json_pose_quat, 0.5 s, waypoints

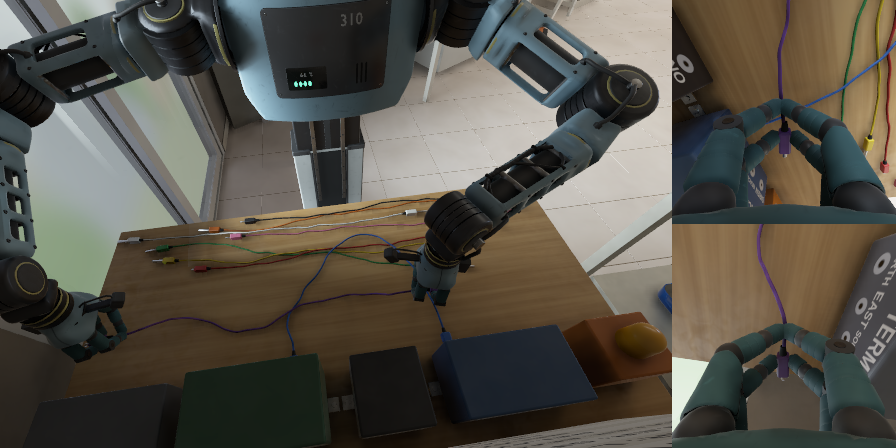R 420 -468 105, -1 0 -100, 98 19 -1, 0, tips 19 -5 129, 19 5 130, -19 10 131, -19 -13 131. L 412 138 105, -1 0 -100, -96 28 1, 0, tips 19 2 131, 19 -7 132, -19 -11 131, -19 13 131. Base. Camera 642 -50 674, -59 5 -81, 13 99 -4
{"right": {"position": [0.420, -0.468, 0.105], "rotation": [0.001, -0.635, -0.773, 0.003], "gripper": 0.000, "thumb": [0.019, -0.005, 0.129], "index": [0.019, 0.005, 0.130], "middle": [-0.019, 0.010, 0.131], "ring": [-0.019, -0.013, 0.131]}, "left": {"position": [0.412, 0.138, 0.105], "rotation": [0.004, 0.598, -0.801, -0.005], "gripper": 0.000, "thumb": [0.019, 0.002, 0.131], "index": [0.019, -0.007, 0.132], "middle": [-0.019, -0.011, 0.131], "ring": [-0.019, 0.013, 0.131]}, "base": [0.000, 0.000, 0.000]}

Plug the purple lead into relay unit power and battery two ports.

{"right": {"position": [0.414, -0.338, 0.095], "rotation": [-0.001, -0.338, -0.941, -0.001], "thumb": [0.019, 0.019, 0.114], "index": [0.019, -0.031, 0.102], "middle": [-0.019, -0.029, 0.102], "ring": [-0.019, 0.026, 0.103]}, "left": {"position": [0.412, 0.077, 0.096], "rotation": [0.001, 0.321, -0.947, 0.000], "thumb": [0.019, -0.025, 0.112], "index": [0.019, 0.032, 0.100], "middle": [-0.019, 0.028, 0.103], "ring": [-0.019, -0.026, 0.104]}}
